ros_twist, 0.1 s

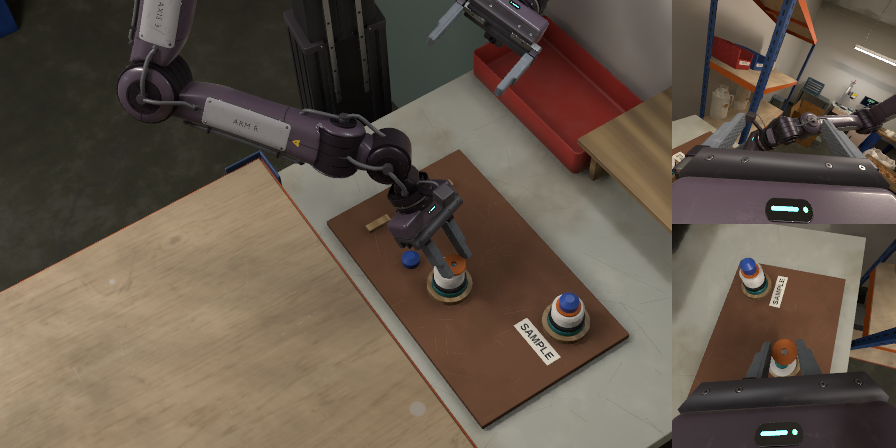R 450 -32 108, 51 26 -82, 46 -89 0, 36. L 315 58 379, 48 -88 -7, -82 -47 31, 110. Base. Camera 1231 -412 1429, -57 15 -81, 38 92 -10

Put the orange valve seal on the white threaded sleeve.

right_twist: {linear: {x: -0.044, y: -0.001, z: -0.018}, angular: {x: 0.00, y: 0.00, z: 0.00}}
right_gripper: {position: 0.026}
left_twist: {linear: {x: 0.000, y: 0.000, z: 0.000}, angular: {x: 0.00, y: 0.00, z: 0.00}}
left_gripper: {position: 0.110}
cmd_vel: {linear: {x: 0.000, y: 0.000}, angular: {z: 0.00}}
